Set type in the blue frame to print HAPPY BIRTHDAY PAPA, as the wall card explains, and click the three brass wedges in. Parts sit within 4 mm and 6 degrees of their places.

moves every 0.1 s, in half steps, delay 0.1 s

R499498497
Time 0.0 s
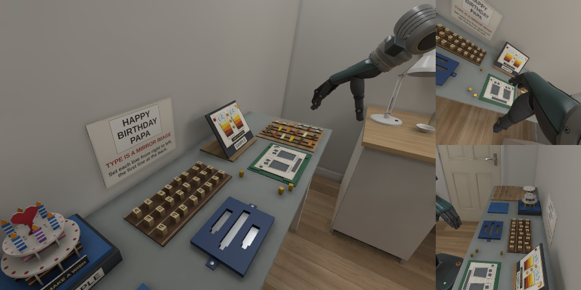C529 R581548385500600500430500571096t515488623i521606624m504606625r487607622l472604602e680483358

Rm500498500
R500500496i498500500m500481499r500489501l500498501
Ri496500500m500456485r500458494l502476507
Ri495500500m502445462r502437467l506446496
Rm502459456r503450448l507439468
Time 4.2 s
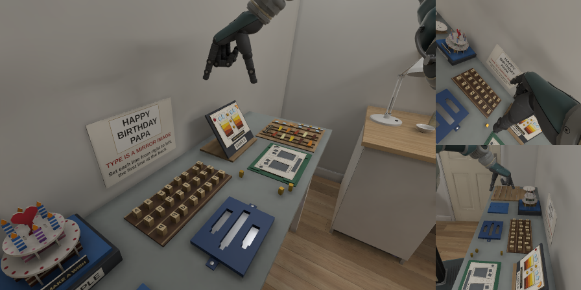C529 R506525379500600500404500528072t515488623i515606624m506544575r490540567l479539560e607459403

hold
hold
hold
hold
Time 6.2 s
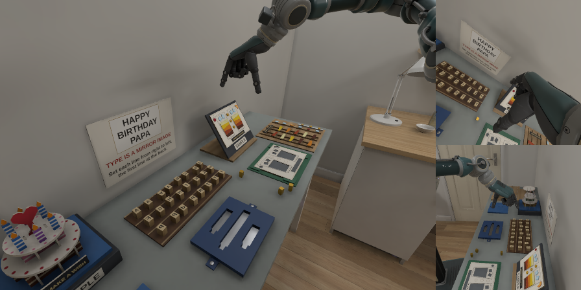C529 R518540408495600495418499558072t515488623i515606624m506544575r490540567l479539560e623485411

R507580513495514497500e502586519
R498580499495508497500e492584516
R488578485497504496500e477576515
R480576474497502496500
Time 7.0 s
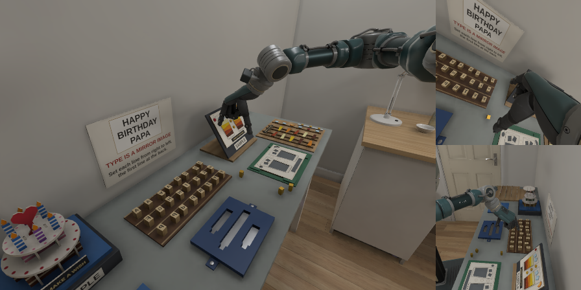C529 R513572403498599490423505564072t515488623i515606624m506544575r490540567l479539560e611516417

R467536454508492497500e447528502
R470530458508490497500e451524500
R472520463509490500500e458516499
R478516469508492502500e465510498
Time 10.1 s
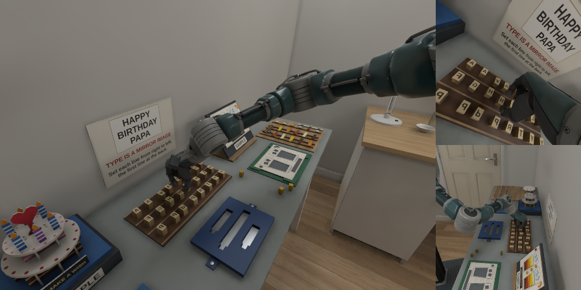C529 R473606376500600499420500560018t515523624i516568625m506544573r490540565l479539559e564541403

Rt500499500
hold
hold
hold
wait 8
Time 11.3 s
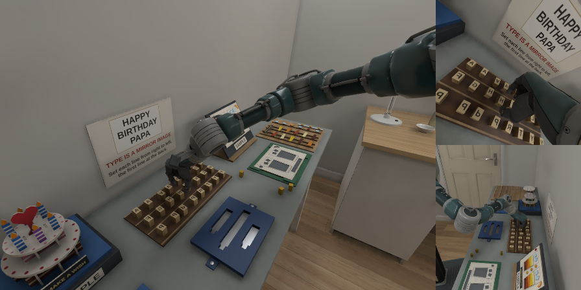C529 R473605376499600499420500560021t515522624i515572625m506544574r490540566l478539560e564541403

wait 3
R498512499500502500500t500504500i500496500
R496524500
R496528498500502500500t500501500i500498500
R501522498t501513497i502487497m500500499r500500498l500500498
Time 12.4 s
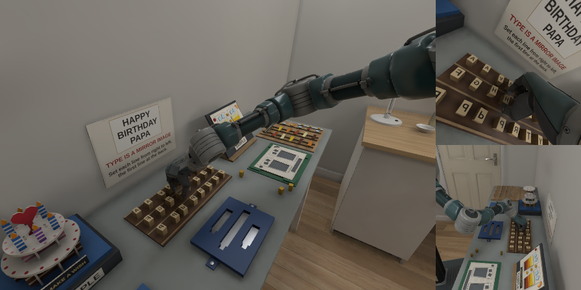C529 R472612376499600499421500561007t516531623i516563624m506544573r490540564l478539558e563545401

Rt502518494i503483494m500500497r500500497
Rt501513496i502488496m500500497r500500497l501501498
Rt500508498i500492498m500500497l501501498
Ri500493498m500500497r500500497l500501498
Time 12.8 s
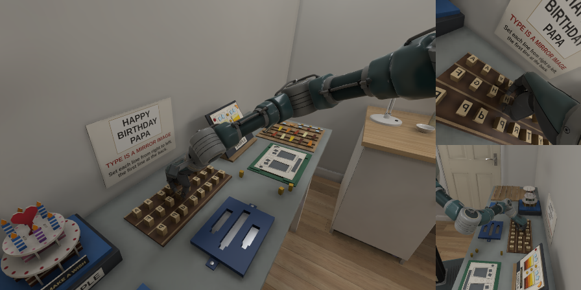C529 R472612376499600499421500561008t515531623i516563624m506544569r490540561l479540555e563545401

Rt501508498m500500497r500501497l500500498
R502490496m500500497l500500498
R504478497t501510498i501491498m500500497r500501498l500501498
R501464498m500500497
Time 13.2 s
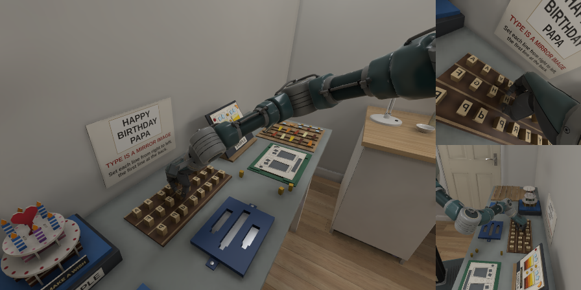C529 R472610376499600499421500561008t515531623i515563624m506544565r490541558l479540552e563544401

R504456497m500501498r500501499l500501499
R516454490501500498500l500501499e504478513
R534460481499498497500e513478518
R560472470496498494500r499501499e528484521
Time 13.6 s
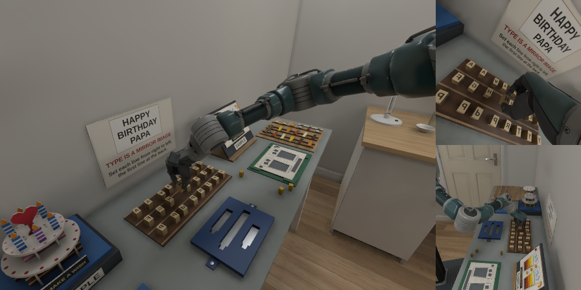C529 R475601374500600499420501561008t516531624i515564625m506545563r490542557l478542551e565540404

R583482461495498493500e537490521
R599492451494496490500e544494520
R606498446492494489500e545496518
R597506451494496490500e540500514
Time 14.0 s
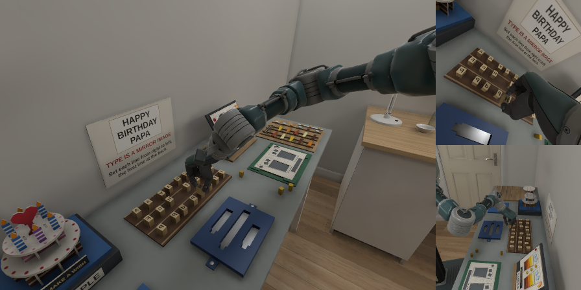C529 R495599365506600495419508558008t516531624i515564625m506545563r490542556l478542551e574538408

R581514460495498493500e532504507
R557524471496498494500
R537532481498498495500
R517532488
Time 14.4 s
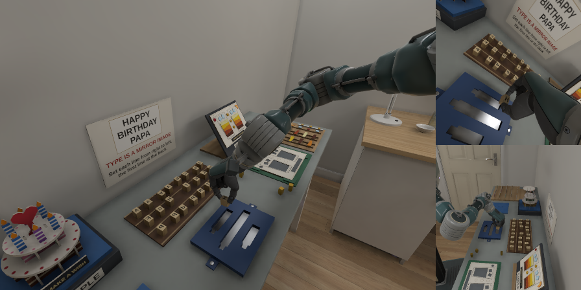C529 R508604358510599492419513557008t516531624i515564625m506545563r490542556l478542551e579540409

R505528494498500499500
R501520498
R501512498
hold
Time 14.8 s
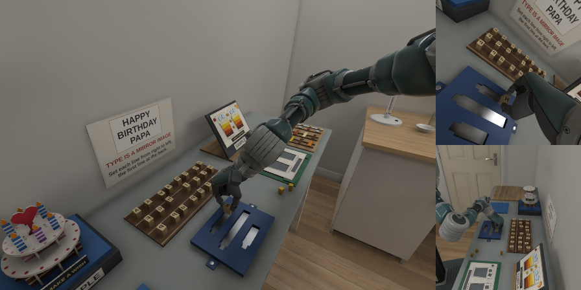C529 R509608358511599491419514556008t516531624i515564625m506545563r490542556l478542551e579542408

hold
Rt500508497i502490497r500501500
hold
hold
R504504502502498505500
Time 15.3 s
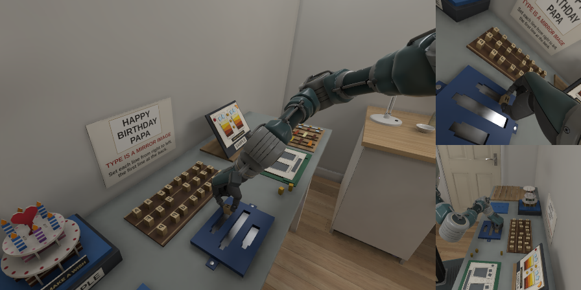C529 R509609358511599491419514556008t515531623i516563625m506545563r490543556l478542551e579542408

R507508504503496508500
R505506503
R499502502
R495502502
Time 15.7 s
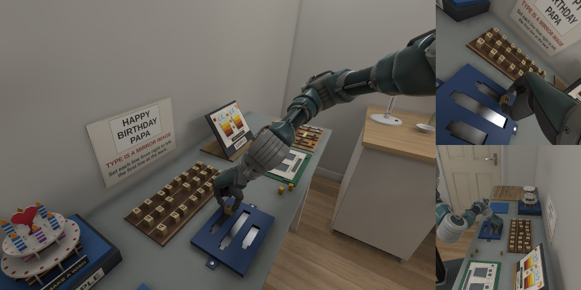C529 R509610359508599493417510555008t515531623i516563625m506545563r490543556l478542551e581542409

R496502500501500503500
R501502498504500506500
R506504496507500513500
R509506496510500516500
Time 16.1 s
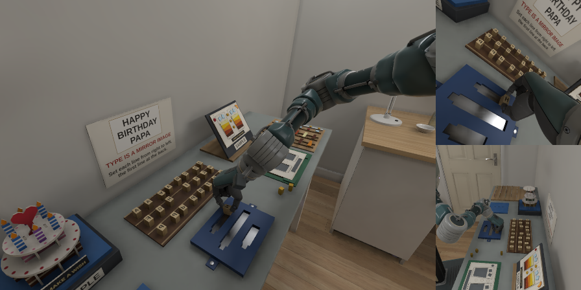C529 R509610359505600494417507555009t515530623i516562625m506545563r490543556l478542551e582543408

R509506496510500516500
R508506497506500510500
R506506496
R504504497502500501500
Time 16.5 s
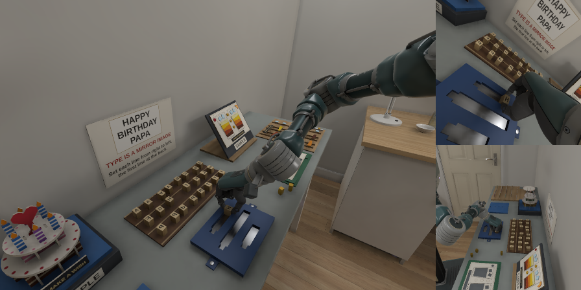C529 R510612359496600500417496555009t515530623i516563625m506545563r490543556l478542551e584545408

hold
hold
Rt501507499i501494499
Rt500502500i500498500
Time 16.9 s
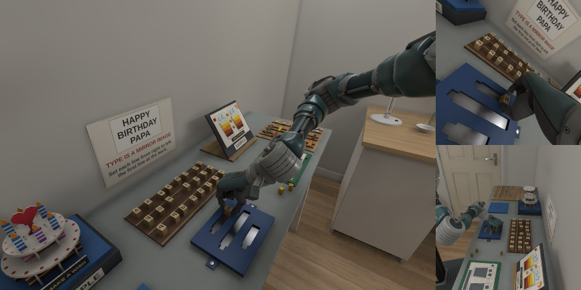C529 R510612359495600500417496555008t515531623i516563625m506545563r490543556l478542551e584545408

Rt500499500i500501500
Rt500498500
Rt500497500i500501499
Rt500496500i500501499
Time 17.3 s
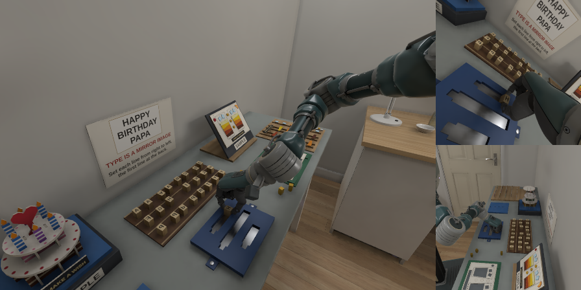C529 R510612359495600500417496555010t515530623i516565625m506545563r490543556l478542551e584545408

R504496497t500494500i500503500
R502488496t500494500
R501476498t500495501i500503501m500500502r500499501l500499501
R497468501i500503500m500499505r500500503l500500503e495480509
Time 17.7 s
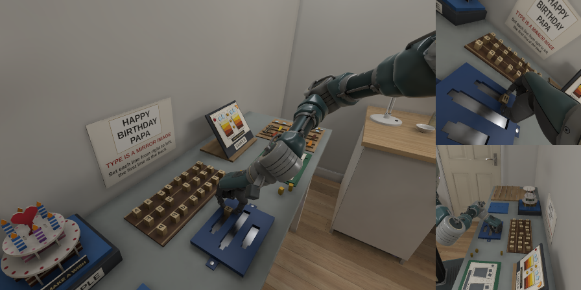C529 R510611359495600500417496555017t515525623i516568625m506545563r490543556l478542551e584544408

R486464506m500500506r500499504l500499504
R469466513i499502500m500500506r500499503l501498506
R445472524501498498500t500499500m500500506r500497504
R424480535m500499505r500498504l500500502
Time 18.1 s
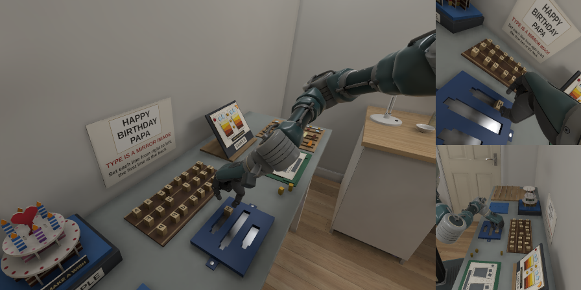C529 R505604362496600500417496555020t515522624i515571625m506544570r490542560l478540556e581541409

R400484546499498497500r500498503l500500502
R388490553499496497500r500500502e449486490
R386494552501496498500r500500502l501499502e445488485
R394498549501496498500e445494481
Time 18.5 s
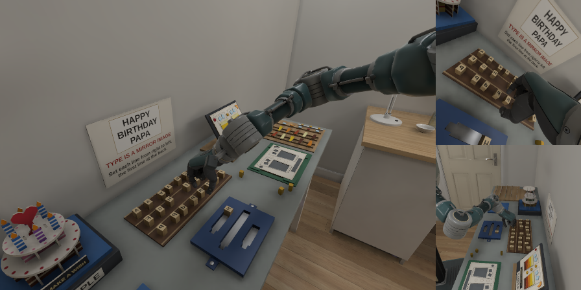C529 R484601372498600500415499553021t515522624i515572625m506543574r490540564l478540559e570538407

R411504542r500501501e451502477
R428510535500498500500e457502478
R450518524
R469524513
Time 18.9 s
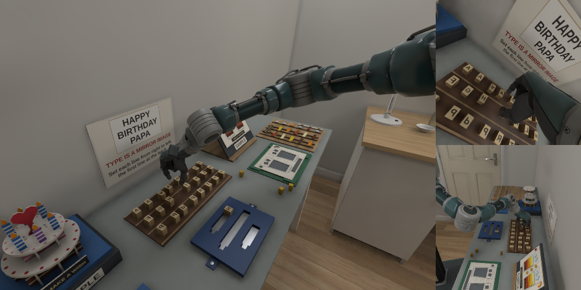C529 R466603381500600499414500552021t515522624i515572625m506543574r490540566l479539560e561538403

R487518504
hold
hold
hold
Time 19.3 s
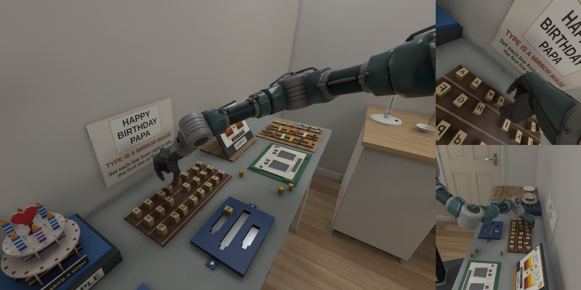C529 R463606383499600499414500552021t515522624i515572625m506543574r490540566l479539560e560540401

hold
R498510495t500504500i500496500
R496522494
R497526496
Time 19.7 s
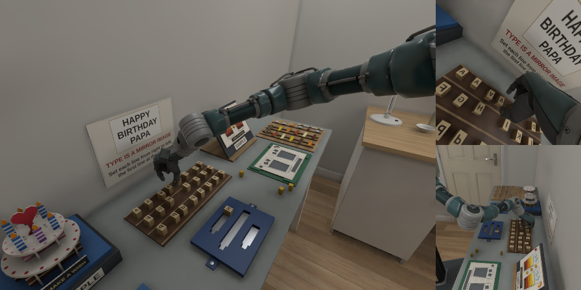C529 R462607382499600499414500552018t515524624i515570625m506543574r490540566l479539560e559541400

R499522497t500502500i500497499
R501516498t500500501i500499500
R502510496t500501500i500498500
Rt501505499i501494499m500500498r500500499l500500498
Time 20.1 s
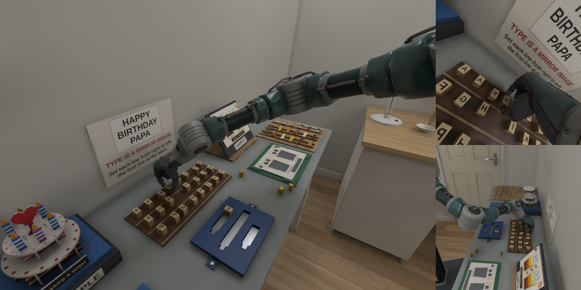C529 R462612382499600499414500552015t515526624i515567625m506543574r490540566l479539560e559543399

Rt500501500i500500501m500500501r500500501l501500500
Ri500502500m500500501r500500501l501500500
Rr500500501l500500501
Rt500501500i500497500
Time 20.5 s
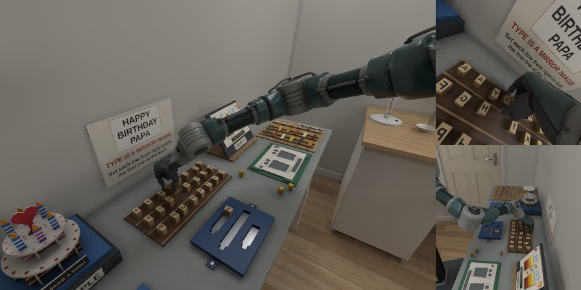C529 R462612382499600499414500552013t515527624i515567625m507543574r490540566l479539559e559543399

Rt500505500
Ri500496500
Rt500504500i500495500
Rt500502499i500496499
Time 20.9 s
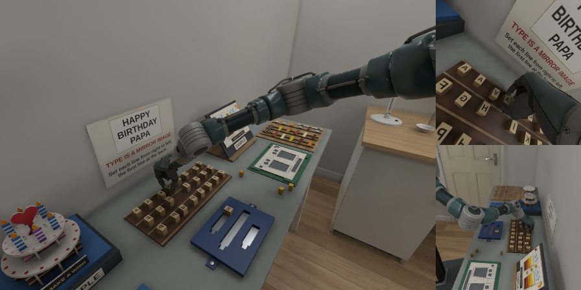C529 R462612382499600499414500552009t515530625i515564626m506543574r490540566l479539560e559543399

Rt501506498i501492498m500500498r500500498l500500498
Rt501511497i502489496m500500497r500500497l501500497
Rm500500497r500500497
Rt501512497i502489497m500500497r500500497l501501497
R503490499i501490497m500500497r500500497
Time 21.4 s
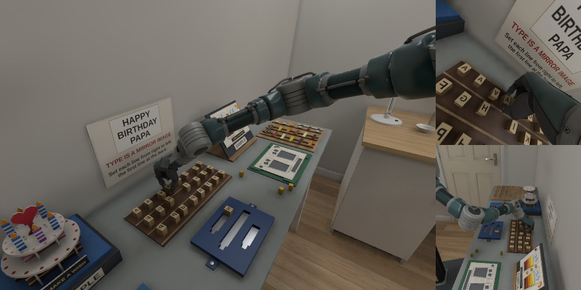C529 R462612382499600499414500552008t515530624i516562625m507543572r490540563l479539557e559543399

R503478499m500500497r500500497l500500498
R501464498i501489497m500500497r500500497l500500498
R503456495
R514456489499500497500m500500497r500501497l500501498
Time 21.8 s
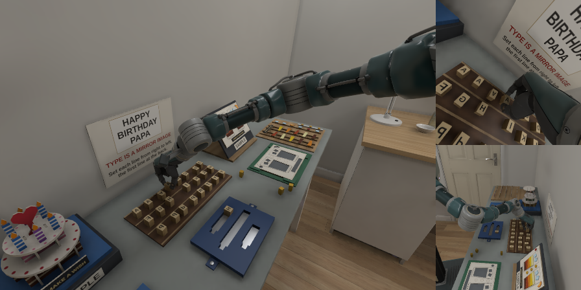C529 R462607382499600499414500552008t515530624i515562625m507544568r490540560l479540554e560540401

R531462480
R553472466497502496500m500500497l500501498e524486519
R575482455496504494500r500501498e530488520
R594488442496504491500e537494521
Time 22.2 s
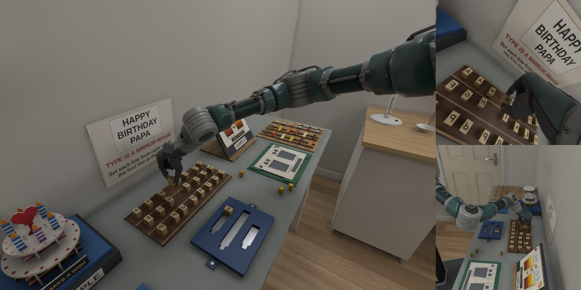C529 R470600377501600498415502553008t515530624i515562625m507544565r490541557l478541552e564537405

R606494433494504490500m500501498r499501499l500501499e540500518
R608500434494504490500e537504515
R601504437496504491500e531506509
R586512445496504491500e524510506
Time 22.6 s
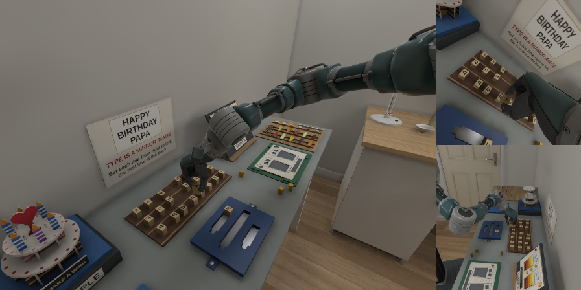C529 R492599364507600494417509555008t515530624i515562625m507545563r490542556l478542551e572538408

R571516453e516512499
R550524467498502495500
R533530479
R515530488
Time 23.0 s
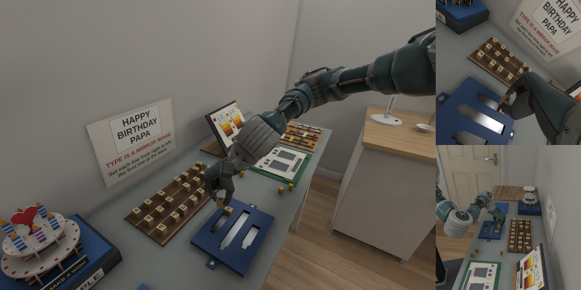C529 R505603356510599492418513556008t515530624i515562625m507545562r490542556l478542551e575541407

R505526494498500499500
R501518498
R501512498
hold
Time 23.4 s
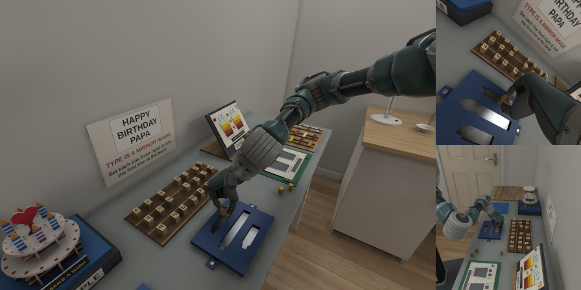C529 R506608355511599491419514556008t515530624i515562625m507545562r490542556l478542551e575543407

hold
hold
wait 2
R503506499504498502500
R504510500504498505500
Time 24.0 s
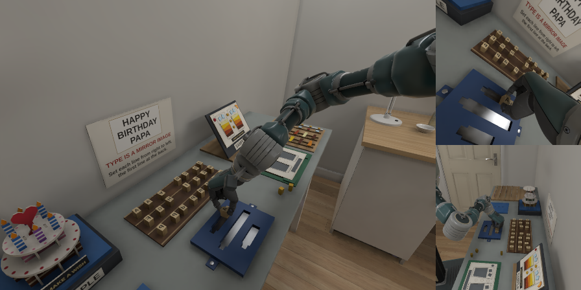C529 R506609355511599492418513556008t515530624i515562625m507545562r490542556l478542551e575543406

R504508500
R499504502
R496502503
R497502501502500501500
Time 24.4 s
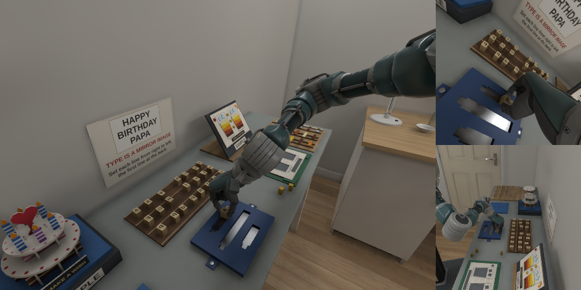C529 R506610356509599493418512556008t515530624i515562625m507545562r490542556l478542551e576544406

R500502500504500505500
R504506497508500511500
R507506495510500516500
R509506496512500517500
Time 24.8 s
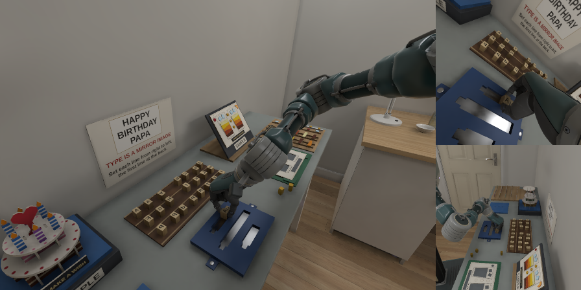C529 R507611356503600498417504556009t515530624i515562625m507545562r490542556l478542551e577545406

R508504497508500511500
R505502498
hold
R503502499
